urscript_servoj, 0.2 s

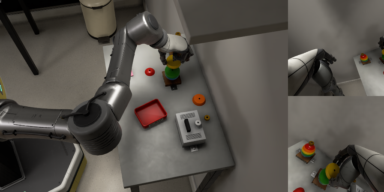R joints 100 68 -93 108 68 -71 85, 724 -267 126, 1 0 -100, 95 -30 1, 47, tips 13 18 134, 26 81 135, 7 81 135, -11 45 64. L joints 107 40 -62 92 77 -97 74, 675 4 312, 0 0 -100, -100 0 0, 104, tips 9 10 133, 25 -112 135, 7 -113 135, -11 -113 131. Torso joints 565. Base. Camera 338 -782 969, 23 45 -87, 88 -47 -1
servoj([1.7392, 1.1782, -1.6168, 1.8772, 1.1866, -1.2382, 1.4791]) # right
rq_move(140) # right
set_thumb([0.013, 0.018, 0.134]) # right
set_index([0.026, 0.081, 0.135]) # right
set_middle([0.007, 0.081, 0.135]) # right
set_ring([-0.011, 0.045, 0.064]) # right
servoj([1.8711, 0.6917, -1.0824, 1.6141, 1.3368, -1.6969, 1.2889]) # left
rq_move(0) # left
set_thumb([0.009, 0.010, 0.133]) # left
set_index([0.025, -0.112, 0.135]) # left
set_middle([0.007, -0.113, 0.135]) # left
set_ring([-0.011, -0.113, 0.131]) # left
set_torso([0.565])
set_base([0.000, 0.000, 0.0000])

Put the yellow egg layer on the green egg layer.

servoj([1.7325, 1.1771, -1.6182, 1.8780, 1.1793, -1.2344, 1.4831]) # right
rq_move(175) # right
set_thumb([0.013, 0.024, 0.134]) # right
set_index([0.026, 0.078, 0.135]) # right
set_middle([0.007, 0.079, 0.134]) # right
